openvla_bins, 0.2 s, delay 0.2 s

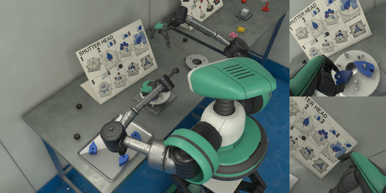R 81 -290 1493, 0 66 75, -75 -49 44, 96, tips 15 -12 123, 23 106 124, 6 106 125, -10 40 66, -21 39 60. L 37 -8 1442, 8 57 82, 77 49 -41, 19, tips 15 -22 124, 15 -67 125, 7 -45 62, -10 -43 56, -22 -42 51. Base. Camera 1152, 0 -66 -75

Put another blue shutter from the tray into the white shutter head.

128 128 128 128 128 128 255 128 128 128 128 128 128 128 128 128 128 128 128 128 128 128 128 127 127 128 128 128 53 127 139 130 127 118 130 128 128 128 128 128 128 128 128 128 128 128 128
